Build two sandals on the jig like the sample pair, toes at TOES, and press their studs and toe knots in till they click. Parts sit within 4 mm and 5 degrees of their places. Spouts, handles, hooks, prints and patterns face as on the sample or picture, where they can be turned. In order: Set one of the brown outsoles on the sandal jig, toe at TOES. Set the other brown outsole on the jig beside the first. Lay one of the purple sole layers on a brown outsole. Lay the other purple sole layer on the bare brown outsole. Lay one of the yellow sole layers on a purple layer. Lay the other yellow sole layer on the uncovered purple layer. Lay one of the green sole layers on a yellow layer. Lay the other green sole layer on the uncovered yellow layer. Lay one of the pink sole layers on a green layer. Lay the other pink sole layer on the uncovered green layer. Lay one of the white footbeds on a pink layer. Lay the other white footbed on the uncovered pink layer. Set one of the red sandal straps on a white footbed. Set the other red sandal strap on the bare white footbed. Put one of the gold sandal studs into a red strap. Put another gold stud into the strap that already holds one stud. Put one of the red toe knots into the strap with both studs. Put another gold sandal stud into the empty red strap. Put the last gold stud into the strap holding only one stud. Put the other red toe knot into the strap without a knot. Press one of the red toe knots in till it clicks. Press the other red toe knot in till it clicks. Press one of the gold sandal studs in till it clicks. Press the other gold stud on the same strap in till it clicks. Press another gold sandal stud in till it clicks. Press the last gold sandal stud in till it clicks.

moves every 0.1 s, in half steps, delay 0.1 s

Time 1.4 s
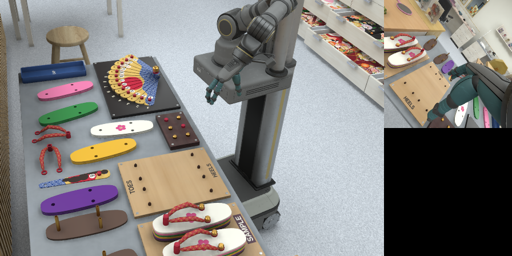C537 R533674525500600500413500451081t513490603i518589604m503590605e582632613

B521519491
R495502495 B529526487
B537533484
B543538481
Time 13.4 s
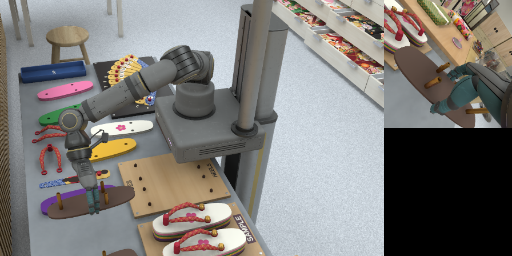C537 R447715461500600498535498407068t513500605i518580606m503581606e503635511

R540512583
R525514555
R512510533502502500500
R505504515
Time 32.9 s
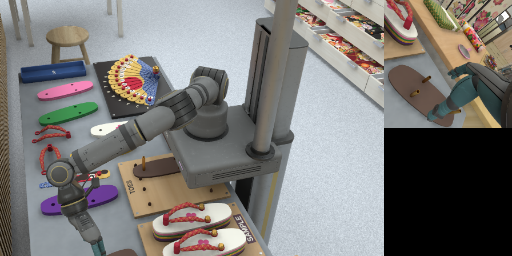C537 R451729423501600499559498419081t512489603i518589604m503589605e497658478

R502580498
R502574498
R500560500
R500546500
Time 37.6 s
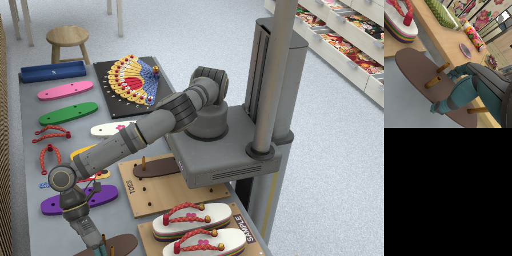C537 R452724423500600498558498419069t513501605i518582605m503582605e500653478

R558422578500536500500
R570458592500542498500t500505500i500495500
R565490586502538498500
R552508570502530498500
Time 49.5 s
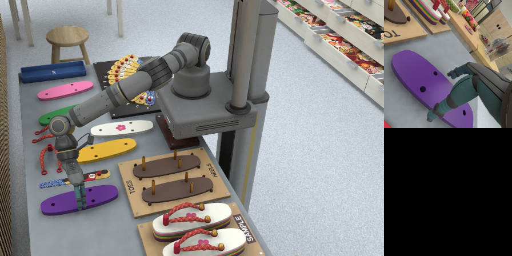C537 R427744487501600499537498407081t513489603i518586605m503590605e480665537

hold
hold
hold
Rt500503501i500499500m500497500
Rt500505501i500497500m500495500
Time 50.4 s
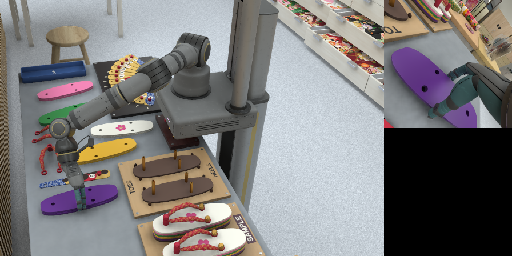C537 R427745487501600498537498407077t513493604i517582606m503583605e480665537

Rm500495500
Rt500506501i500503499m500499500
Rm500501500
Re494494503
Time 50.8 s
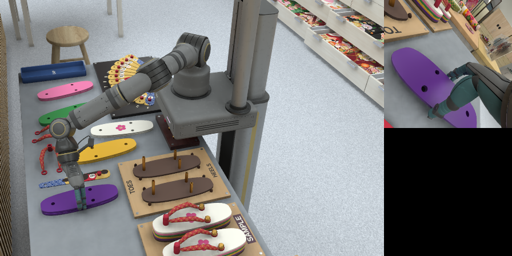C537 R427745487501600499537498407077t513493604i517583606m503581605e480665537

Rt499504501m500499500e489484508
R498496502
R498482502
R498462502
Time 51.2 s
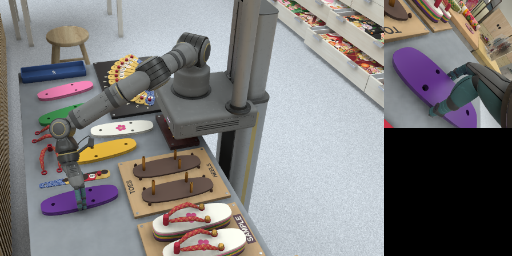C537 R427745487501600498537498407076t513495604i517584606m503583605e479664538

R500434500
R500410502
R502388502
R511378504
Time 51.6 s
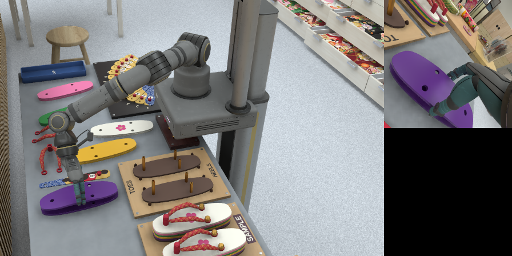C537 R427735487501600498537498407076t512495604i517584606m503583605e481656539

R536382508
R565398513
R599428520
R623458522502502498500
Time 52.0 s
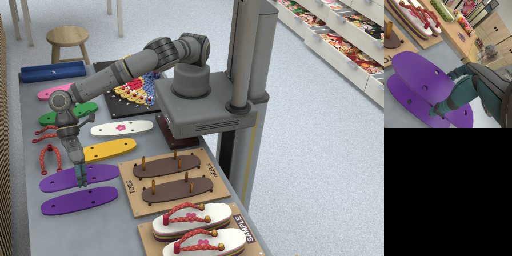C537 R433718487500600498537498407076t512495604i517584606m503583605e490643539

R636482526e606420527
R642494527502502498500
R645498529502502498500
R647500528
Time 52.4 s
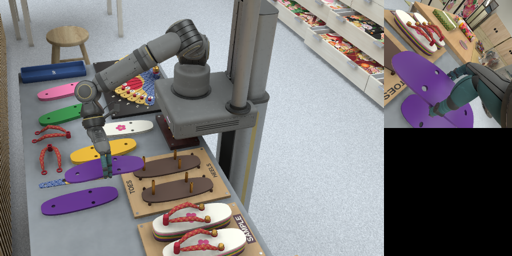C537 R451714490501600498536498407076t512495604i517584606m503583605e503634542

R647500528501502496500
R645500529
R645500529501502496500
R640502527
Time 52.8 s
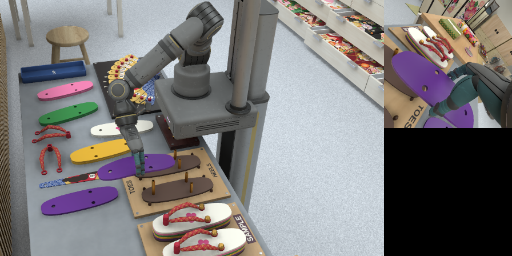C537 R476714495502600499534498406076t512495604i517584606m503583605e519622554

R632512525502502498500
R615522523
R584532518
R553536512e514502502
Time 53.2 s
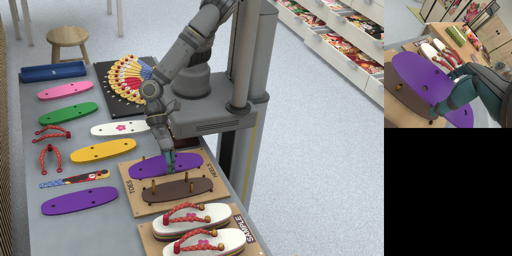C537 R497716498503600499533498406076t512495604i517584606m503583605e526618563

R523528506
hold
R500506502
hold
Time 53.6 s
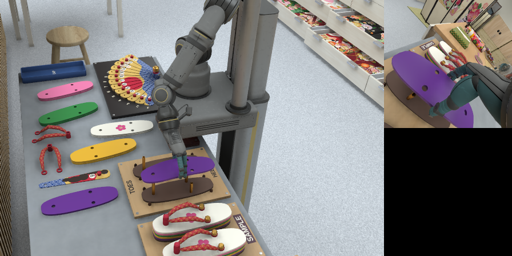C537 R501721499503600499533498406076t512495604i517584606m503583605e527618562

hold
hold
R498506500500502500500
R498516502
R498522502498504500500
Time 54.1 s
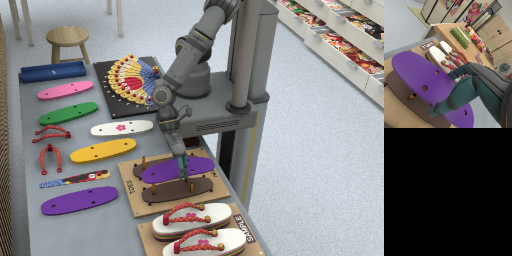C537 R502721499503600499533498406076t512495604i517584606m503583605e528619561

R498522502
R500516502
hold
hold
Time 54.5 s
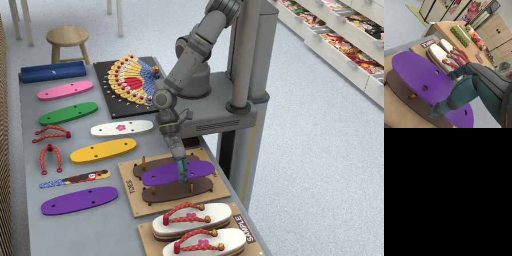C537 R502725499503600499532498405076t512495604i517584606m503583605e529621559

hold
hold
R498504500
R498512500
R498520500498502500500
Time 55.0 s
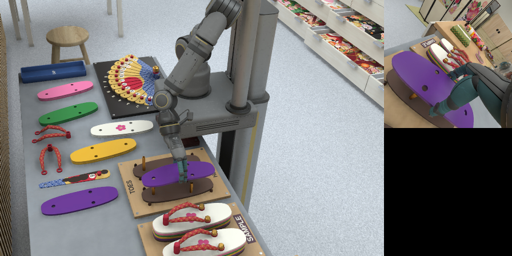C537 R502725499503600499532498405076t512495604i517584606m503583605e529621558

R496526503
R496530503
R496532503500500500500
R498534500
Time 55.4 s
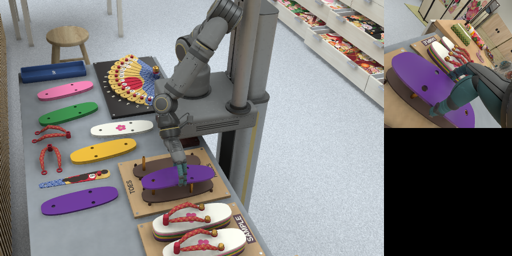C537 R502729499502600498531497405076t512495604i517584606m503583605e530624556

R498536500
R498540500
R500544502e523546470
R498544502t501502500
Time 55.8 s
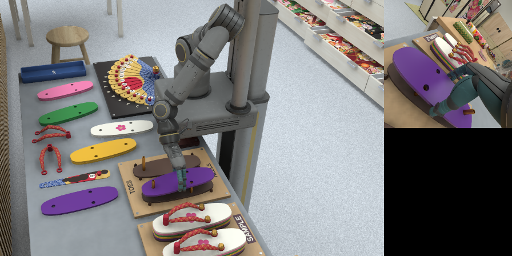C537 R502735499503600498531498405075t512496604i517584606m503582605e532630550

R498542502t501503500
R498530500
hold
hold
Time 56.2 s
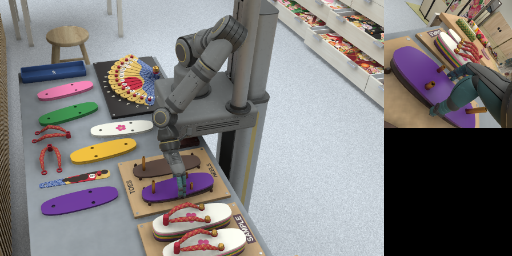C537 R502741499503600498531497405074t512496604i517584606m503582605e534635547

hold
hold
hold
Rt500502501
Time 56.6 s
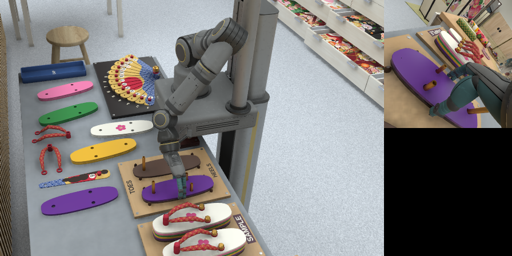C537 R502742499503600498531497405075t513496604i517584606m503583605e534636547

Rt500501500i500501500m500499500
Rt500499500m500501500
Rt500499500
Rt500498500i500501500m500502500
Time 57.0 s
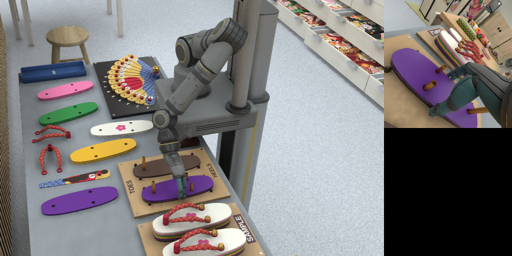C537 R502742499503600498531497405077t512495604i517585606m503584605e534636547

Rt500498500m500503500
Rt500494499i500501500m500506500
Rt500496499i500503499
hold
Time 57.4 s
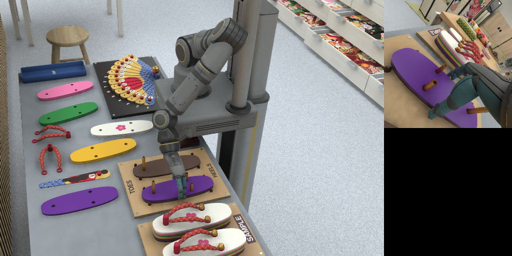C537 R502742499503600498531498405081t512490603i517585605m503589605e534636547

Ri500503499
Rm500500501
hold
hold
Rm500499500
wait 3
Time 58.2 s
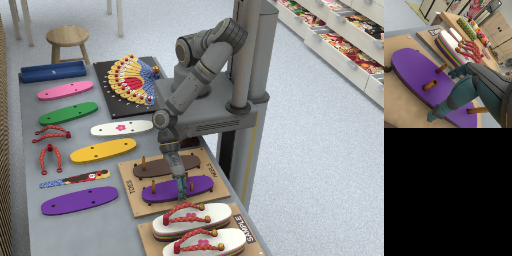C537 R502742499503600498531498405081t512489603i517589604m503589605e534636547

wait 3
R498496502
R498480502
R498458502
R496428501e489442544
R490404500e468418564
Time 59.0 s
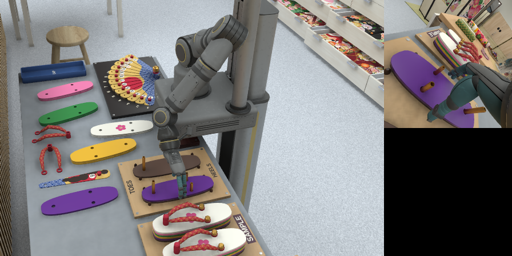C537 R502737499502600498531497405081t512489603i517589604m503589605e534632550

R467392495e458422562
R436396490500498500500
R400422486
R373454481500496502500
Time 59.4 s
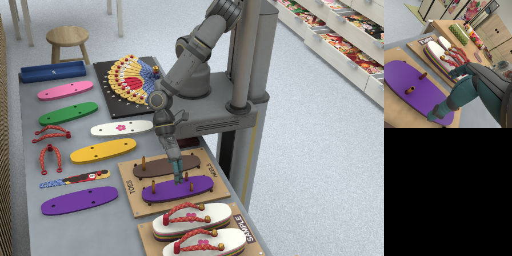C537 R494722498503600498532497405081t512489603i517589604m503589605e527622557

R357478479
R348492479
R346498479500498502500
R346500479500496500500
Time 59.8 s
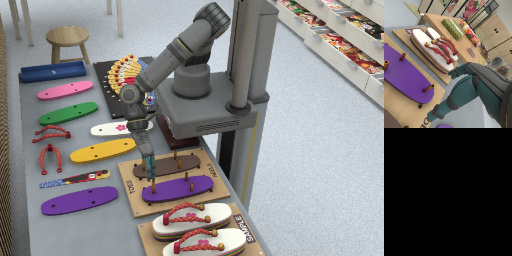C537 R472719494502600498533498406081t512489603i517589604m503589605e517628547

R346500477500496502500
R346500477
R348502479500496502500
R350506478
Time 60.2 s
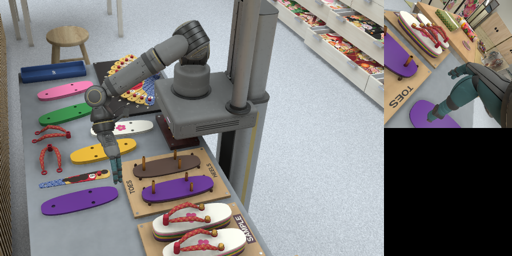C537 R449719490501600499535499406081t512489603i517589604m503589605e502639539

R363522480
R384540483498498500500
R421552489
R455552495
